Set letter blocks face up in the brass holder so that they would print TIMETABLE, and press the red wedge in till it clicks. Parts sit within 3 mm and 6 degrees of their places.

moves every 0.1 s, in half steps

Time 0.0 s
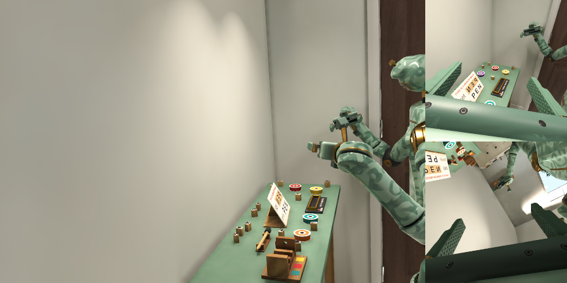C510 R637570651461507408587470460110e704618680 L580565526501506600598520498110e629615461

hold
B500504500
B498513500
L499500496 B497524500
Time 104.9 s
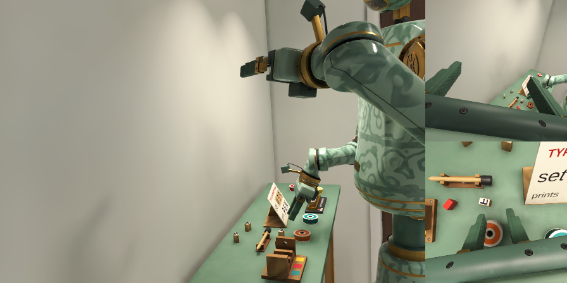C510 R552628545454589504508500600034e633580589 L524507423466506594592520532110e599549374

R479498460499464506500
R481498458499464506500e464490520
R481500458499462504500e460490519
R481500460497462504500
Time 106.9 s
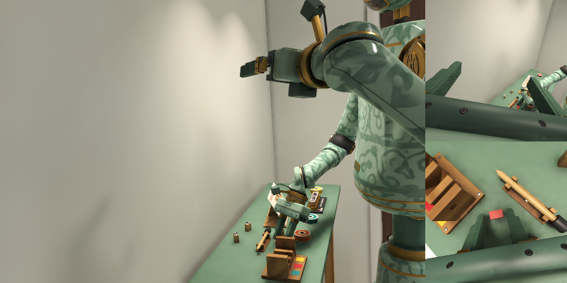C510 R539638522454584471446500584034e613577590 L524507423466506594592520532110e599549374

R502506500
hold
hold
R500500500500500500466
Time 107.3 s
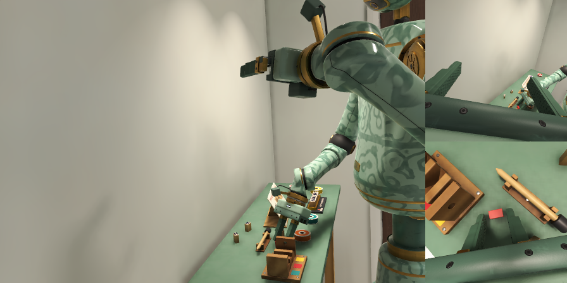C510 R540639522454584471446500584034e613577590 L524507423466506594592520532110e599549374

hold
hold
hold
R500490500
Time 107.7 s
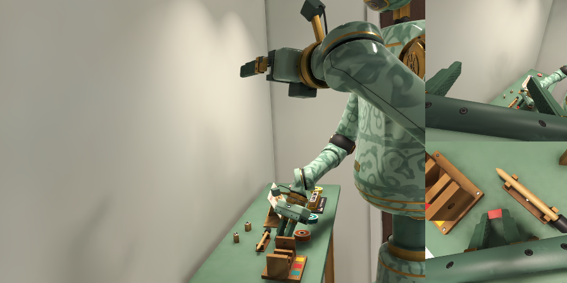C510 R540639522454584471446500584021e613577590 L524507423466506594592520532110e599549374

R500466502
R503442507500504500500
R509432518500516500500
R515440527500528500500
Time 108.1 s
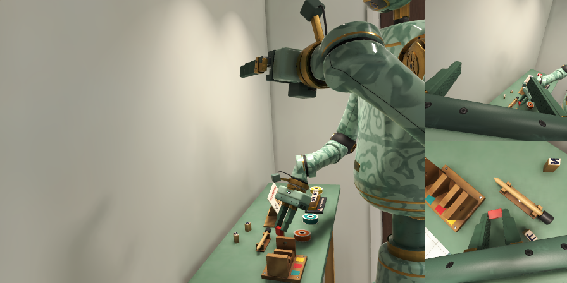C510 R541627525452584475453500588021e615576592 L524507423466506594592520532110e599549374

R518464536500534500500
R518488538500538500500e539508497
R517500540500540500500
R519500540500538500500
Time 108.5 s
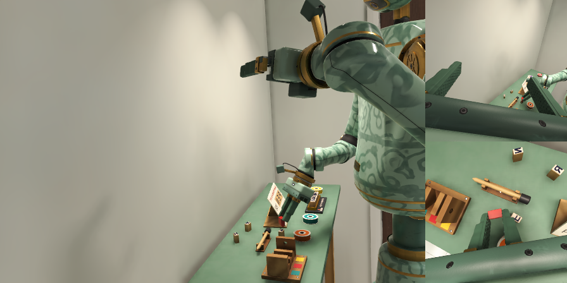C510 R544624532447584487477500597021e624578591 L524507423466506594592520532110e599549374

R522500538500538500500
R521500540502538500500
R519500540502538502500
R520500538500538500500
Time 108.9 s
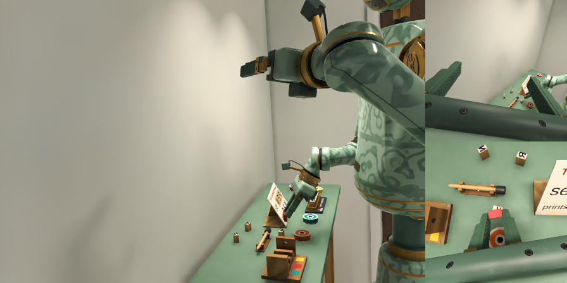C510 R549624542446584505510500600021e633580587 L524507423466506594592520532110e599549374

R522500538500538500500
R522500538500538500500
R522500538500538500500e529506475
R523500541502538500500e527504474
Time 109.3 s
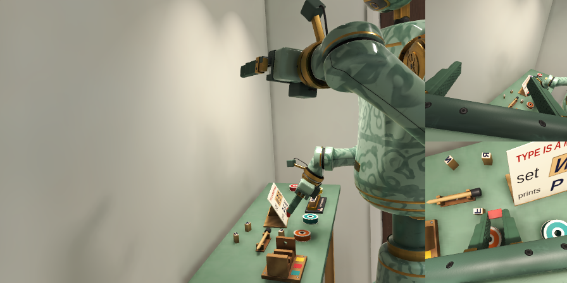C510 R554624551450584520538500592021e641582582 L524507423466506594592520532110e599549374

R524500539502538500500e526504470
R522500538500538500500
R522500538500538500500
R524500539500538500500
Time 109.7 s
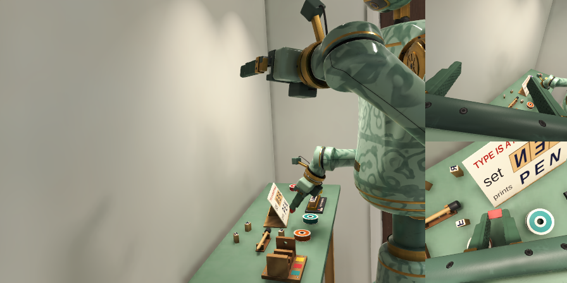C510 R559624560458584534564500577021e646582575 L524507423466506594592520532110e599549374

R524498539500538500500
R524498537500538500500
R526500537500538500500e510502467
R526500537500538500500
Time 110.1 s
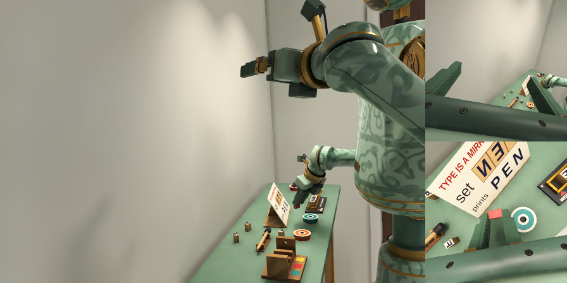C510 R565624568470584545583501555021e650583567 L524507423466506594592520532110e599549374

R524500537502538500500
R524498537502538500500
R526498537500538500500
R526500537500538500500
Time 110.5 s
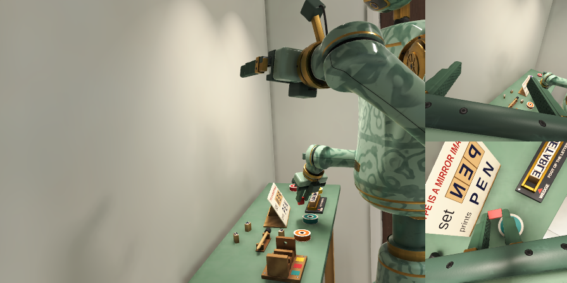C510 R571624576484584552596500528021e651583558 L524507423466506594592520532110e599549374

R526500535500538500500e491502470
R524500535500538500500e489502472
R524498535500538500500e485500469
R526498535500538498500e483502483
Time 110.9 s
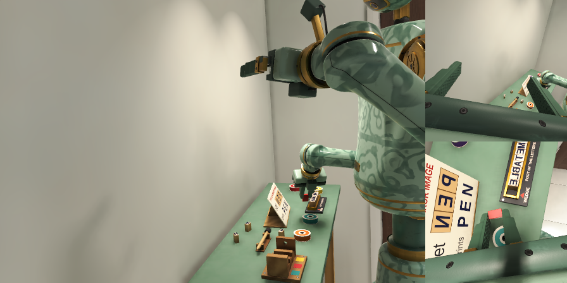C510 R577624584500584554600500499021e649583551 L524507423466506594592520532110e599549374

R527500533500536500500e484504501
R524502535500538500500e484504507
R524508535500538500500e481504505
R523518531500534500500e483504503
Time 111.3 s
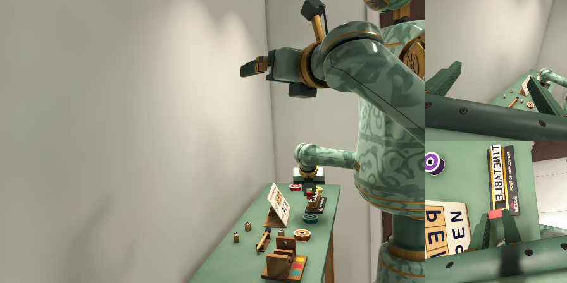C510 R582625592516584552596500471021e645584552 L524507423466506594592520532110e599549374

R517534521500524500500e489502502
R508542510500512500500
R504526503
hold
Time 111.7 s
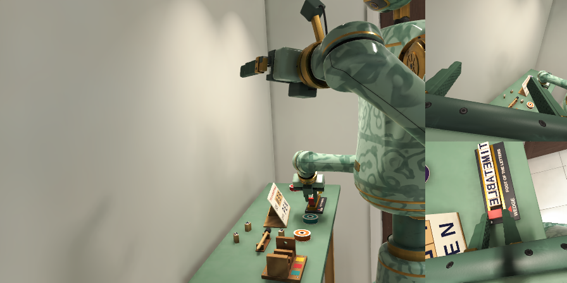C510 R584632594520584550593500463021e644584553 L524507423466506594592520532110e599549374

hold
hold
hold
R503504507
R504510513498502498500
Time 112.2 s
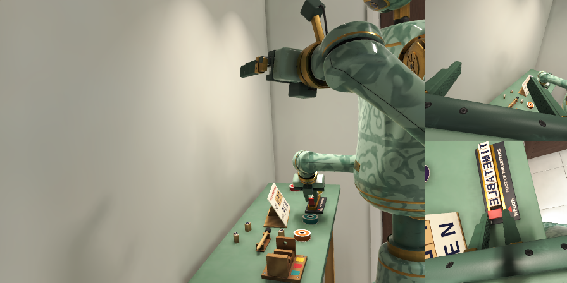C510 R584632594520584550593500463021e644584553 L524507423466506594592520532110e599549374

R504510511
R501508504500500500500
R502512502
R502516502
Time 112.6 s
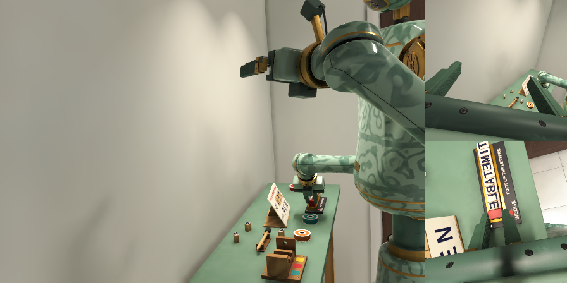C510 R585635596521584550593499462021e644584554 L524507423466506594592520532110e599549374

R502514500
R500512500
hold
R500504500
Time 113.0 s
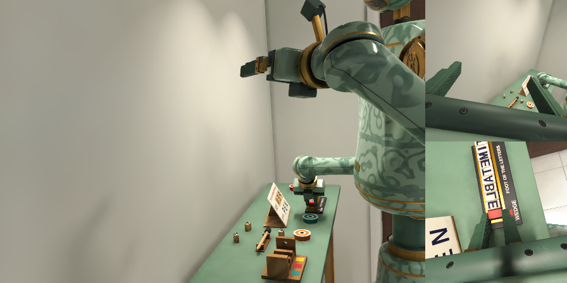C510 R585637596521584550593499462021e644584555 L524507423466506594592520532110e599549374

hold
hold
R500508500
R502514502
R502518502
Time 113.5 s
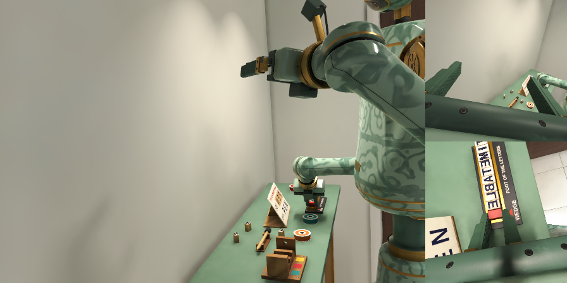C510 R585637596521583551593499462021e644584555 L524507423466506594592520532110e599549374

R501522504
R501522504
hold
hold
R502514502
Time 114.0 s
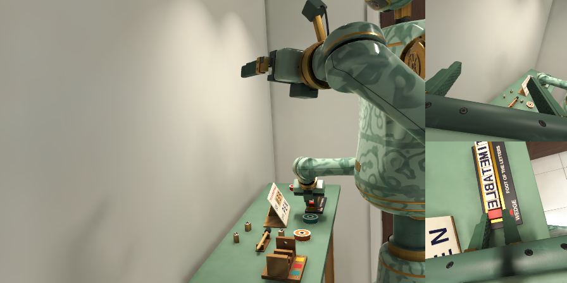C510 R585637595522583551593499462021e643584555 L524507423466506594592520532110e599549374

R502506500
R500502500e505500507
R500498500
hold
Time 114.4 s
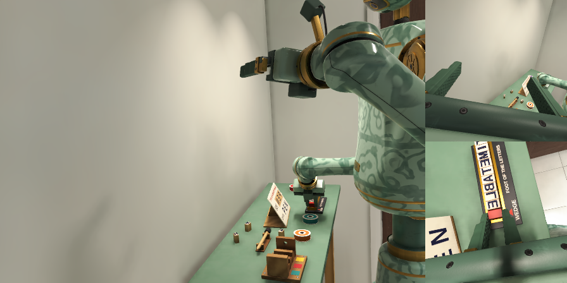C510 R585637596521584550593499462021e644585556 L524507423466506594592520532110e599549374

hold
hold
R500498500498500500513
hold
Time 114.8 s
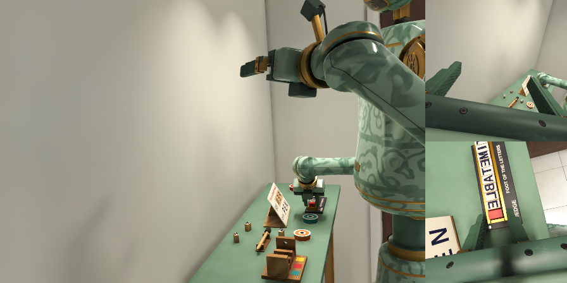C510 R585637596521584550593499462034e644585556 L524507423466506594592520532110e599549374

R500500500
hold
R500484500
R500458500
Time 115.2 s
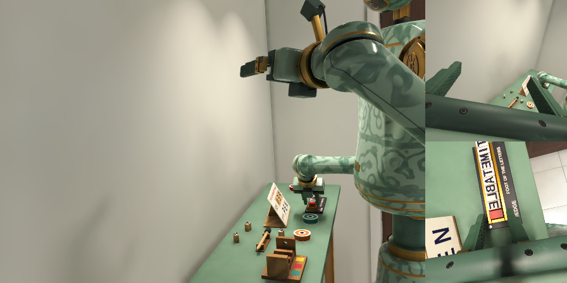C510 R585634596521584549593499462034e644585555 L524507423466506594592520532110e599549374

R502456500e503498492
R502478498e505500515
R500494500502500500526e505500527
R504470499e505500497
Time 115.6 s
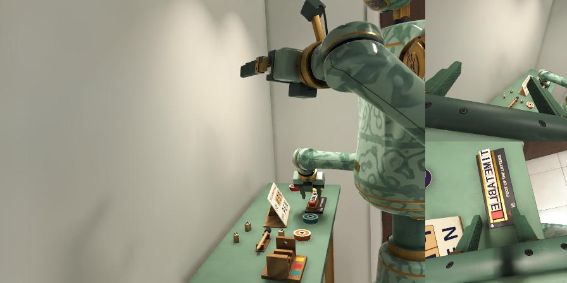C510 R585629596521584550593499463060e644584557 L524507424466506594592520532110e599549374

R512428492e502498466
R532416477e518494469
R553428463500500500500e544488479
R560450460e554484479
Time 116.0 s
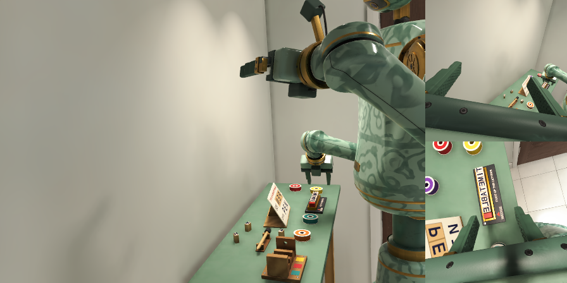C510 R591614591520584550593500463060e650583551 L524507423466506594592520532110e599549374

R555470465e552482481
R535484476e534488490
Re513496496
R502500498
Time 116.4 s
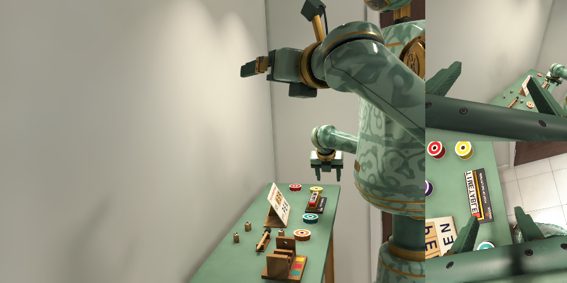C510 R599609585520584550593500463060e657580549 L524507423466506594592520532110e599549374

hold
R502500500500500500500
hold
hold
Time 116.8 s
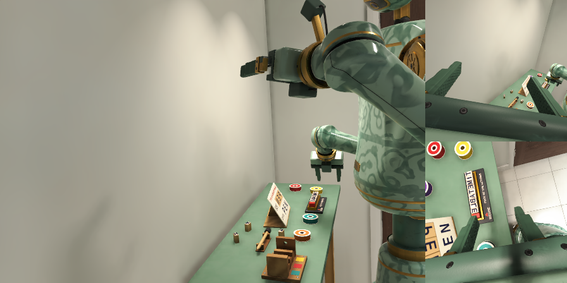C510 R599609585520584550593500462060e657580549 L524507423466506594592520532110e599549374

hold
hold
R500500500
hold
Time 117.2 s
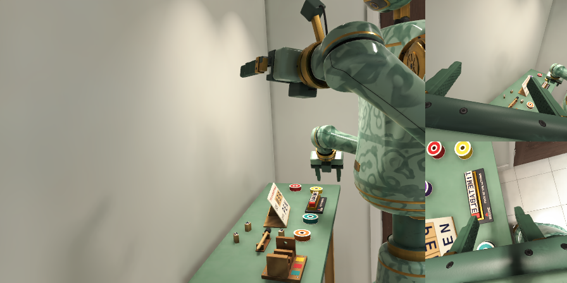C510 R599610585520584550593500462060e657580549 L524507423466506594592520532110e599549374

hold
hold
hold
hold
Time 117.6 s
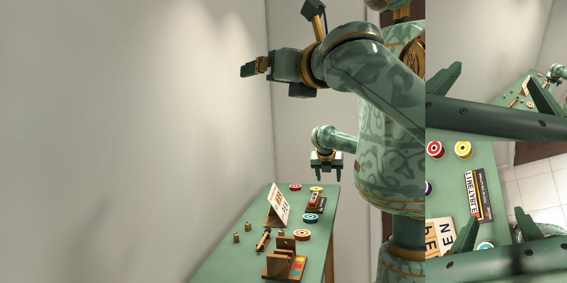C510 R599610585520584550593500462060e657580549 L524507423466506594592520532110e599549374

done
